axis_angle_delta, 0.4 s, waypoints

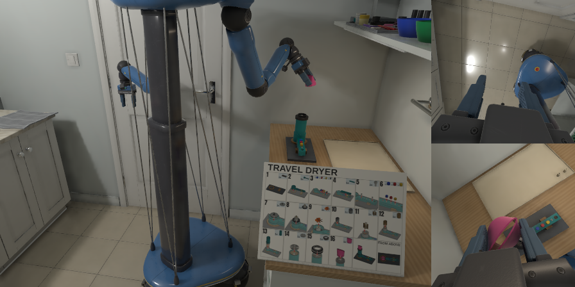R 577 -335 1174, 16 -61 -78, -99 -15 -8, 53. L 80 565 990, 0 0 -100, 50 -87 0, 56. Base. Camera -941 -969 1547, 70 58 -42, 64 -77 0

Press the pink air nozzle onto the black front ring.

right position: -1.9 1.2 -11.1; rotation: 0.33 0.15 -0.93 21.3; gripper: 4.3
left position: 0.0 0.0 0.0
base: 0.0 0.0 0.0
